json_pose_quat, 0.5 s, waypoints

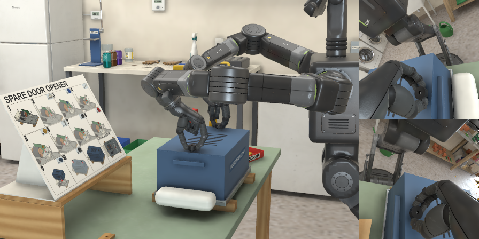R 392 -79 199, 0 -1 -100, -84 54 0, 17, tips 14 30 124, 24 63 125, 5 61 124, -10 42 56, -22 42 51. L 420 219 199, 1 -1 -100, 92 40 0, 18, tips 15 -31 123, 24 -64 124, 6 -65 125, -10 -42 56, -22 -41 51. Base. Camera 76 1726 630, 24 -95 -22, -97 -24 0
{"right": {"position": [0.392, -0.079, 0.199], "rotation": [0.001, 0.479, -0.878, 0.003], "gripper": 0.017, "thumb": [0.014, 0.030, 0.124], "index": [0.024, 0.063, 0.125], "middle": [0.005, 0.061, 0.124], "ring": [-0.010, 0.042, 0.056], "little": [-0.022, 0.042, 0.051]}, "left": {"position": [0.420, 0.219, 0.199], "rotation": [0.005, 0.548, 0.836, 0.000], "gripper": 0.018, "thumb": [0.015, -0.031, 0.123], "index": [0.024, -0.064, 0.124], "middle": [0.006, -0.065, 0.125], "ring": [-0.010, -0.042, 0.056], "little": [-0.022, -0.041, 0.051]}, "base": [0.000, 0.000, 0.000]}

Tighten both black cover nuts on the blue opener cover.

{"right": {"position": [0.390, -0.080, 0.200], "rotation": [0.001, 0.378, -0.926, 0.003], "gripper": 0.023, "thumb": [0.014, 0.026, 0.124], "index": [0.024, 0.067, 0.125], "middle": [0.005, 0.064, 0.125], "ring": [-0.011, 0.042, 0.056], "little": [-0.022, 0.041, 0.051]}, "left": {"position": [0.419, 0.219, 0.201], "rotation": [0.000, 0.639, 0.769, -0.001], "gripper": 0.024, "thumb": [0.016, -0.028, 0.124], "index": [0.025, -0.068, 0.124], "middle": [0.006, -0.068, 0.125], "ring": [-0.010, -0.042, 0.057]}}
